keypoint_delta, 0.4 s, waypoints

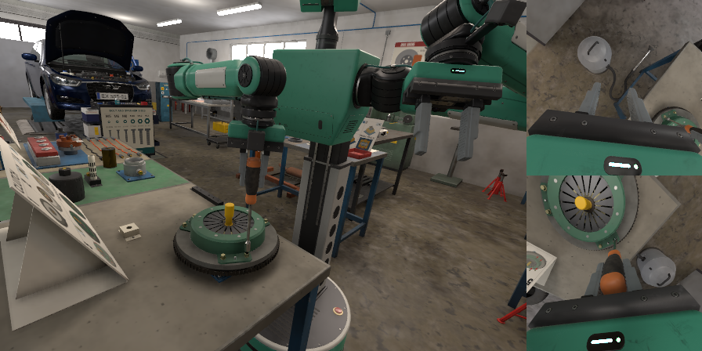R -6 195 525, -1 100 1, 100 1 1, 29. L 262 62 362, -12 88 -46, -97 0 26, 45. Base. Camera 445, 3 33 94, 100 -9 0

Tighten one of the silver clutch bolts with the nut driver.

R501507496528501500470500500 L500500501 B500500500
